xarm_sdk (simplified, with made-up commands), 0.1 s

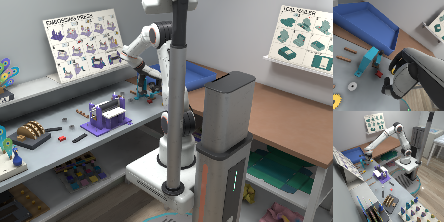R 531 -306 64, 1 1 -100, -23 -97 -1, 15, tips 24 40 154, 24 92 156, 9 62 105, -14 57 94, -31 55 84. Base. Camera -752 971 889, 60 -66 -46, -73 -68 2
arm.set_servo_cartesian([530.8, -305.8, 64.3, -179.4, -0.5, -13.5])
arm.set_gripper_position(96)
arm.move_thumb(24.1, 40.3, 154.2)
arm.move_index(24.4, 92.0, 156.2)
arm.move_middle(9.0, 62.0, 105.2)
arm.move_ring(-14.1, 57.3, 93.8)
arm.move_little(-30.6, 55.0, 84.2)
base.move(0.0, 0.0, 0.0)

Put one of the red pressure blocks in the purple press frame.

arm.set_servo_cartesian([532.6, -316.2, 45.4, -179.7, 0.0, -18.5])
arm.set_gripper_position(98)
arm.move_thumb(24.0, 39.2, 154.2)
arm.move_index(23.9, 92.4, 156.2)
arm.move_middle(8.9, 62.1, 105.5)
arm.move_ring(-14.2, 57.5, 94.3)
arm.move_little(-30.3, 55.0, 84.3)
